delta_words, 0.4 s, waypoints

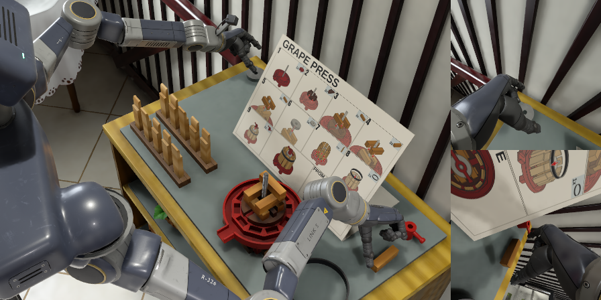R 355 1080 670, 36 82 -45, 78 0 62, 67, tips 15 -9 124, 15 102 125, 6 44 74, -10 40 66, -21 39 60. L 87 1057 1301, 68 72 -12, -17 0 -99, 62, tips 15 6 124, 15 -99 126, 7 -43 74, -10 -40 66, -21 -39 60. Base. Camera 1143, 0 75 66, 100 0 0

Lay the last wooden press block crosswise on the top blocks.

R right 0 close 1t500500500i500500500m500500500r500500500l501500499 L right 1 down 34 away 3 ccw 5 tipright 1 open 1t500500500i500501500m500500500r500500500l500500500 B500500500
